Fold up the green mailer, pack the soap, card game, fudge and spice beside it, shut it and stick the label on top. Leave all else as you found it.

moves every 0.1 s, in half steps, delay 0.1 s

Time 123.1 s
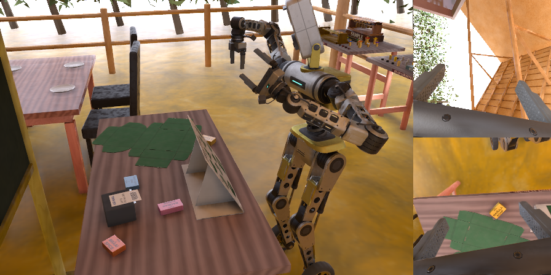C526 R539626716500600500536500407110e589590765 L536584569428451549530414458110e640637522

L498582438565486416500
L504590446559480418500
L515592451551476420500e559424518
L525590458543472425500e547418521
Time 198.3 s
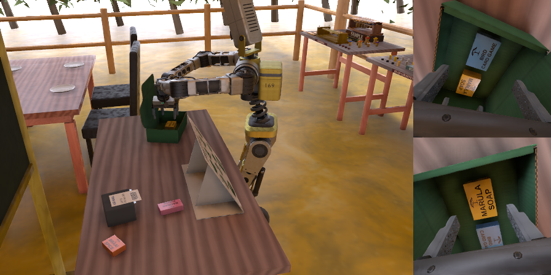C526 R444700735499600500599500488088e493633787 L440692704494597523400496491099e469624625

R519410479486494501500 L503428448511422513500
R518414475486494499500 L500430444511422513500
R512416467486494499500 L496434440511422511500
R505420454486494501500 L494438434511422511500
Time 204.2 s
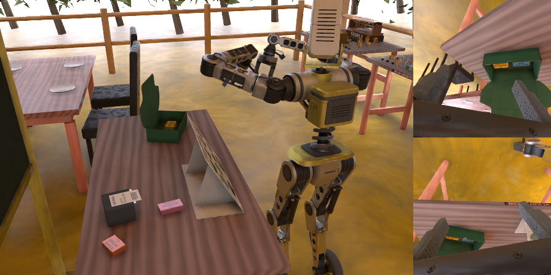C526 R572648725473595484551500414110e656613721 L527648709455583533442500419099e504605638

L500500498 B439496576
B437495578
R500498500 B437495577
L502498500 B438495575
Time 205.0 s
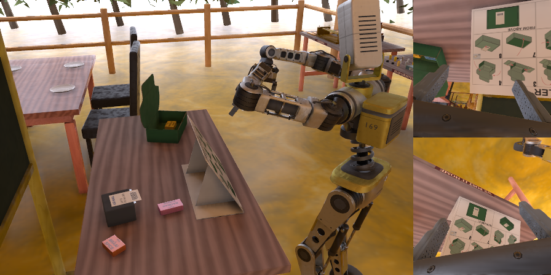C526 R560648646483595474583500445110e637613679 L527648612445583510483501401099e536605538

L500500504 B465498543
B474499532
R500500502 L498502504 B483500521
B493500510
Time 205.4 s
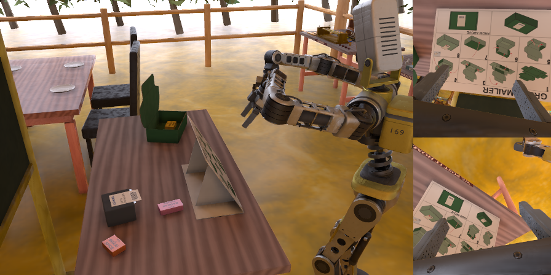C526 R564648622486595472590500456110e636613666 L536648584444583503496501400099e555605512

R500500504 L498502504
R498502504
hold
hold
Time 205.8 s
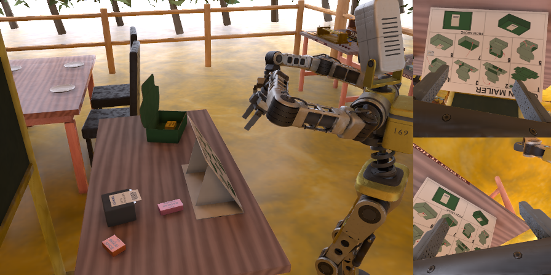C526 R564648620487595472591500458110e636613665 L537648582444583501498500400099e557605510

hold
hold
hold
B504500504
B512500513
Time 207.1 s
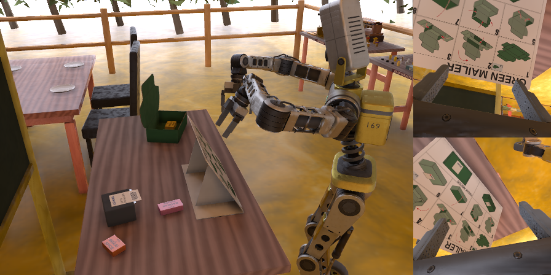C526 R526648607494595469598500482110e584613668 L509648563445583487523500403099e547605498

B568505578
R500500498 L500500498 B568505578
B566505576
B563504572
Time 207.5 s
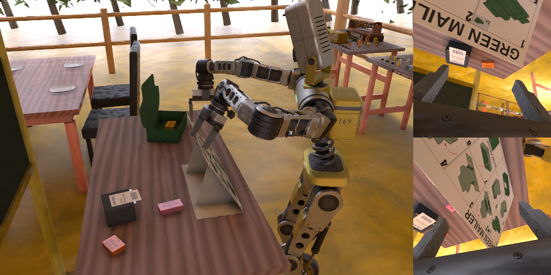C526 R490648583503595469600500509110e524613655 L485648536451583473548500412099e539605482

B559504568
B554503562
B547503554
B539502545
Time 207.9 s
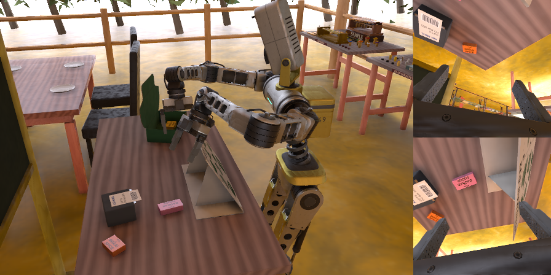C526 R468648559509595470596500528110e489613638 L473648512457583464564500424099e536605470

R502498502 B530501535
L502498502 B521500524
R502498504 L500498504 B511500513
R502500504
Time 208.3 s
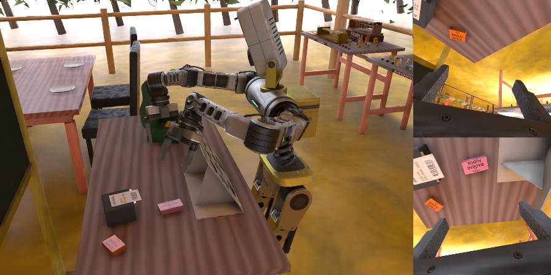C526 R460648547512595471593500537110e477613629 L469648501461583461571500430099e535605466

hold
hold
R498500500
hold
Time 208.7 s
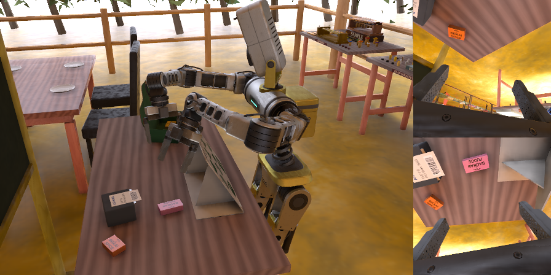C526 R460648547512595471593500538110e476613629 L469648500461583460572500430099e535605466

hold
hold
Re502490504
Re507468508
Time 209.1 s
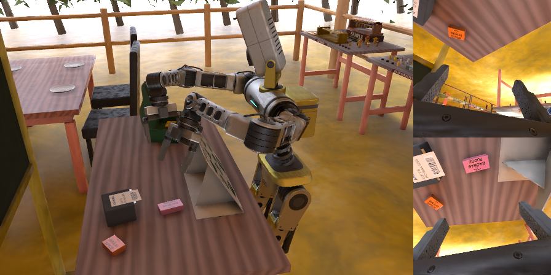C526 R459648547512595471593500537110e476612629 L469648500461583460572500430099e535605466

Re511452507
Re512450503
Re514452501
Re518450497
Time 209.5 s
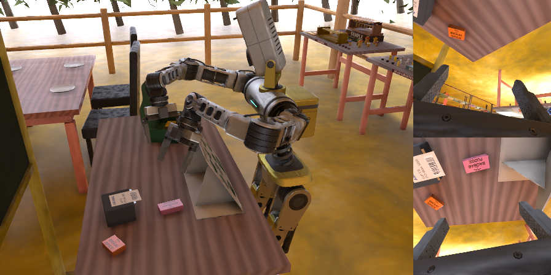C526 R460648547512595471593500538110e477605630 L469648500461583460572500430099e535605466

Re520452495
Re520454493
Re521454489
Re519466491
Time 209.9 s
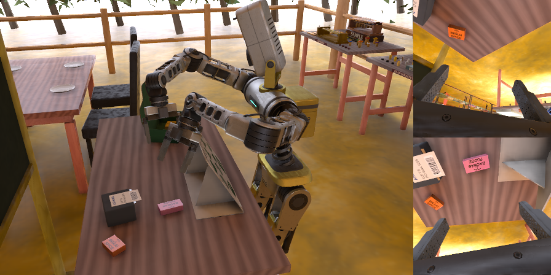C526 R459648547512595471593500538110e481594629 L468648500461583460572500430099e535605466

hold
hold
hold
R496520498 L482522495500500500494
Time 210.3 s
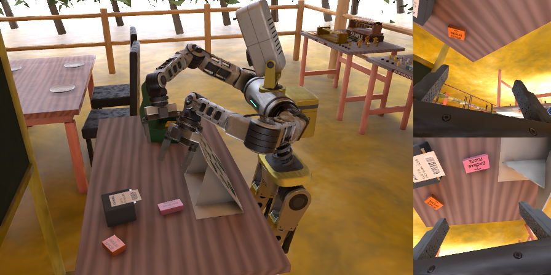C526 R460648547512595471593500538110e484590628 L468648500461583460572500430099e535605466

R492542497502500500500 L463548488498500502500
R488566493e489526485 L445572482
R487582491502500502500 L432584478498502502500
R491590493504500502500 L428592477
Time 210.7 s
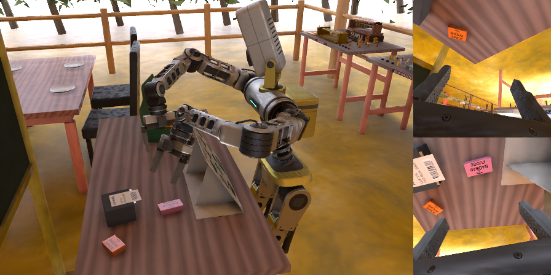C526 R458659546512595472593500538110e482594626 L459660497460582459572500430093e532609467

R494592494504502502500e487542479 L428592477498502502500e463538520
R496592494e491538479 L428592479496502504500e462536525
R502592496502500502500 L429592483e458540531
R506592498504500502500 L427592491498502502500
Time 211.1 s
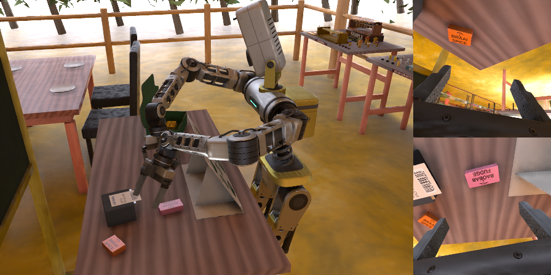C526 R456679544510596474593500537110e479603621 L444680492459581458571500430093e523617471

R508590497 L426590499498502502500
R506582500502502502500 L431588511498502504500
R506570500502500502500 L437578518498502504500
R506552500502500502500 L451560519498502502500
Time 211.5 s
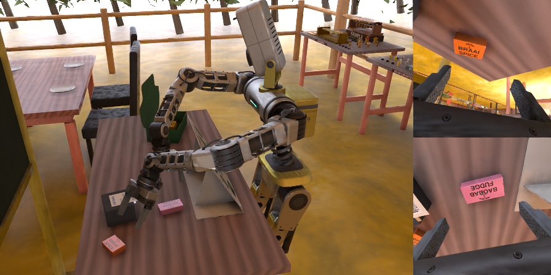C526 R458698544509597477593500536110e478613618 L429699492457580457570500429093e513628481

R504536500e498526496 L467540514498502502500
R504518500e498516500 L483520509
Re498508502
hold
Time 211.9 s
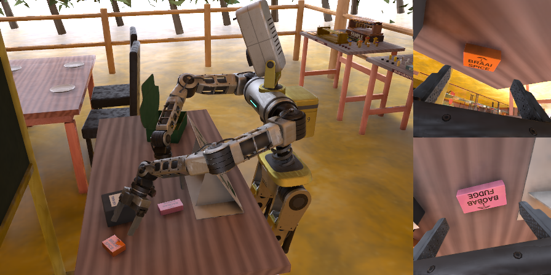C526 R459704544509597477593500536110e477619617 L422707495456579457570500428093e507636490

R500500500
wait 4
L500500498
hold
hold
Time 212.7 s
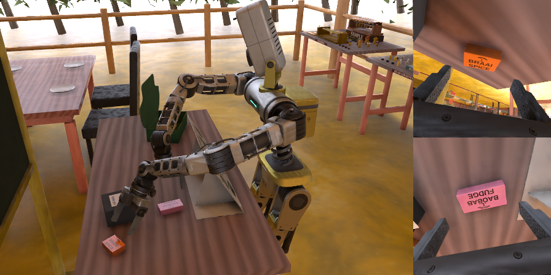C526 R459704544509597477593500536110e477619617 L423707495456579457570500428093e507636490

hold
R500514498 L494512496500500500497
R502530496 L487524491500498500500
R504548494 L479538485500498500497e490522529
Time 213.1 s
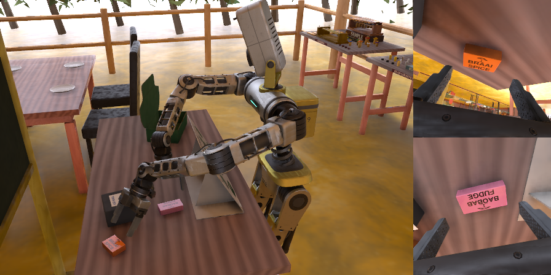C526 R459706544509597477593500536110e477619616 L422708494456579457570500428090e507636491

R505556492 L475546482e488528537
R505556490 L476544477
R503548490 L479538479
R503536492 L483528485
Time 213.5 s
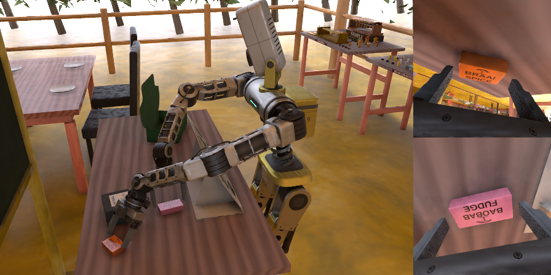C526 R460719541509597477593500536110e478630612 L416719489457579457570500429087e504645500

R502524494500498500497e503530492 L489520491500500500497
R502514496e502522496 L494510494500498500496
R502504498500500500497 L498504498500500500497
hold
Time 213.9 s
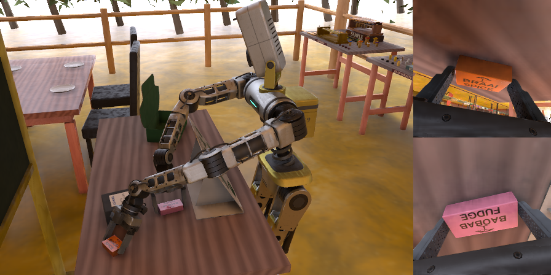C526 R460723541509597477593500537104e479634611 L415721488457579456571500429081e504648504

R500498502500500500497 L500500498500500502497
hold
R498500500500500500497 L500500500500500500497
hold
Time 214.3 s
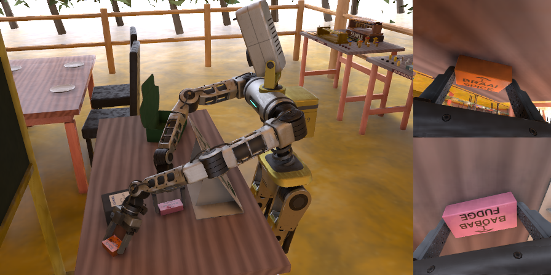C526 R460722541509597477593500537098e479634611 L415721487456579457571500429075e504648504

R502500500500500500497 L500498500500500500497
R502500500
R500500500500500500497 L500500500500500500497
hold
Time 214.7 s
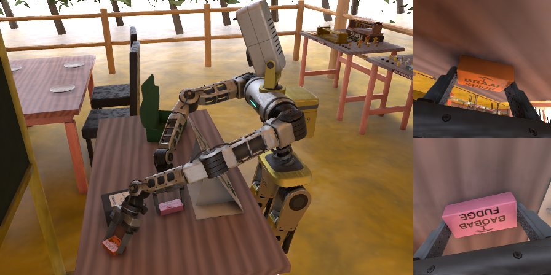C526 R460722541509597477593500537093e479634611 L415721487456579457571500429070e504648503

R500500500500500500497 L500500500500500500497
hold
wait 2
R500498500 L500496500
R500480500 L504474496
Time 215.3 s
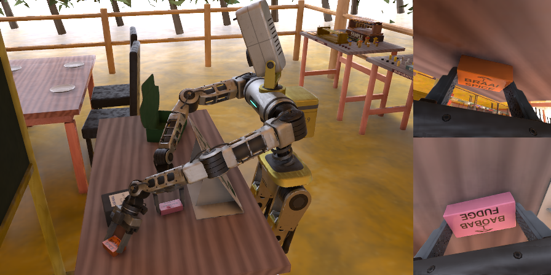C526 R460722541509597477593500537091e479634611 L415721487456579457571500429069e504648503

R498458500 L507446491
R498434502 L513418491500506500500
R498418504 L522402495500518500500e529426418
R496410506500504500500 L530402500500538500500e546422407
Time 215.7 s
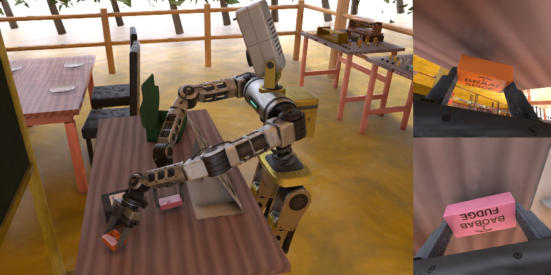C526 R460714541509597477593500537091e478628614 L416711486455579457569500428069e506640494

R495408510500506500500 L537410510500556498500e564430406
R491410515500506500500 L541416517500566498500
R489408517500504500500e504440528 L541416521500568500500
R489408517500504500500e506444524 L544416525500568500500
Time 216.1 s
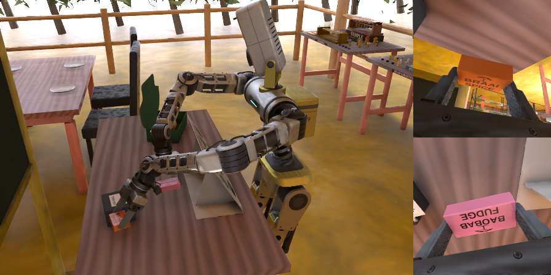C526 R459694543508597477594500534091e477615619 L424690488443579476538500408069e519625475

R491408517500506500500e506452524 L548418529500568500500
R491410519500506498500e508454524 L549426537500568500500
R489412523500506498500e510454525 L549432547500568500500
R490416533500506500500e510456535 L552440559500570500500
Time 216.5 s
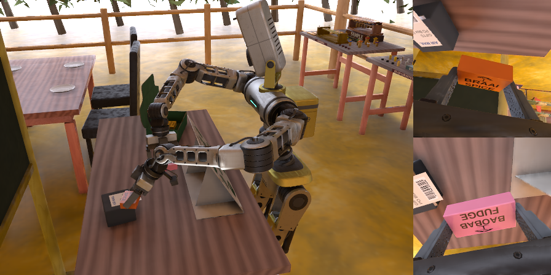C526 R457674547507597477595500530091e478603625 L434673494439579506489500401069e534618464

R495422546500506500500e513456545 L557446568500570500500
R496434562500506500500 L557450576500568498500
R499446574500506500500 L557452578500568498500
R499456580500506500500 L559454578502568500500
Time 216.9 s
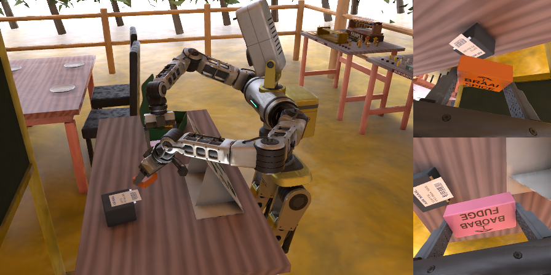C526 R455658557506597476597500526091e481594635 L446661508450579535442499419069e540617461

R501464582502506500500e519480573 L561456576502568500500
R503472574e520484565 L559458572500564500500
R500476564500504498500e520490557 L552462565500558500500
R499482550 L539470550502546500500
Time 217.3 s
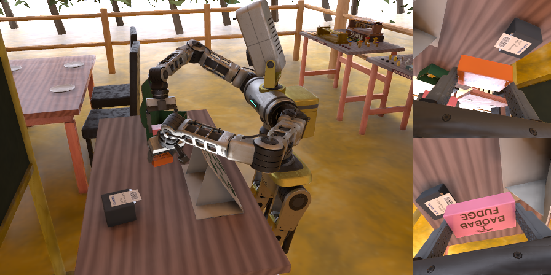C526 R455649574505597477598501522091e485590651 L459651525473579555410500456069e537616462

R500486534500502500500 L528478534502532500500
R501492516 L515490517500516498500
hold
hold
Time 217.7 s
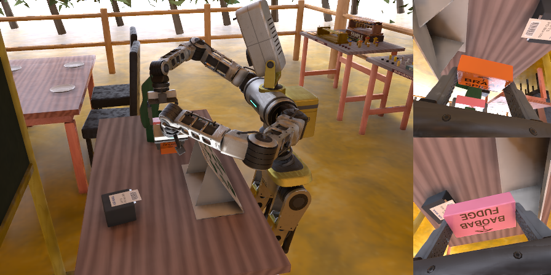C526 R455646582505597476598500520091e487589658 L465646533488579560402500480069e534615464

L500500498
hold
B498500503
B495500510
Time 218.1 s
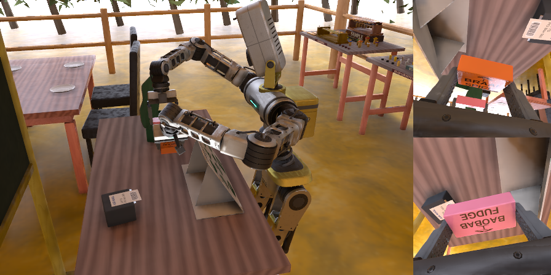C526 R455647582505597476598500520091e487589658 L465646533488579560402500480069e533615464

B491500517
B487500524
B484500531
B481499538
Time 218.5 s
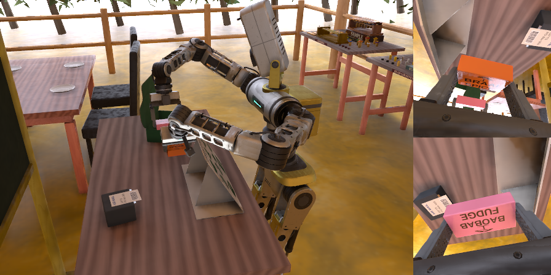C526 R460647576506597476597500526091e487589655 L473646527485579559403500474069e543615463

L502500498 B478499544
B475499549
R502498498 B472499555
B469498560
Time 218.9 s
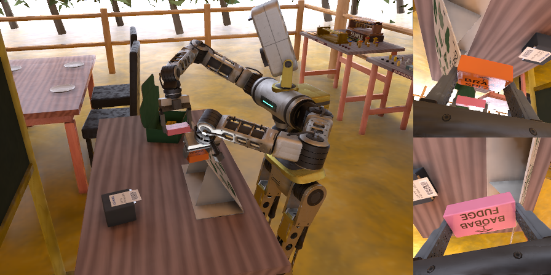C526 R472647563509597478592500539091e488589646 L492647516476579557408500461069e568615463

B467498565
B465498569
B463497573
B461497576
